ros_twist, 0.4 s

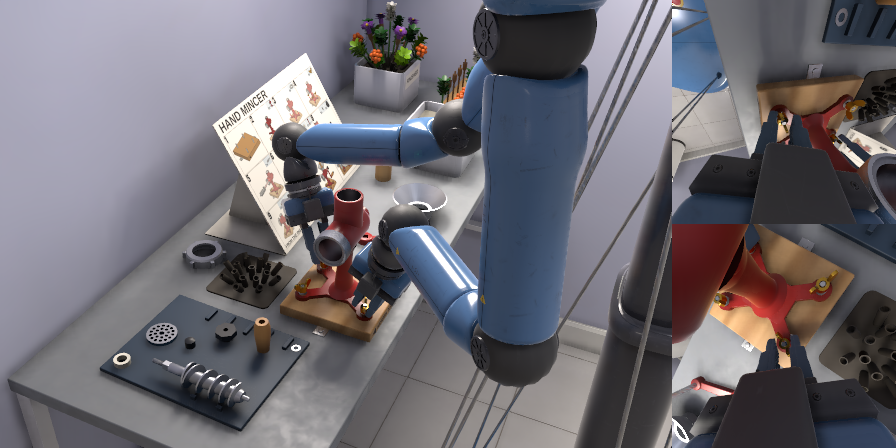R 463 -105 54, -40 23 -89, 73 67 -15, 20. L 330 -8 55, 33 -19 -93, 92 -14 36, 20. Base. Camera -40 945 901, 34 -76 -55, -91 -42 1

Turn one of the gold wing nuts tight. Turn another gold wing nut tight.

right_twist: {linear: {x: -0.002, y: 0.001, z: 0.000}, angular: {x: -0.82, y: 0.48, z: -1.83}}
right_gripper: {position: 0.020}
left_twist: {linear: {x: 0.000, y: -0.002, z: 0.002}, angular: {x: 0.64, y: -0.36, z: -1.77}}
left_gripper: {position: 0.020}
cmd_vel: {linear: {x: 0.000, y: 0.000}, angular: {z: 0.000}}
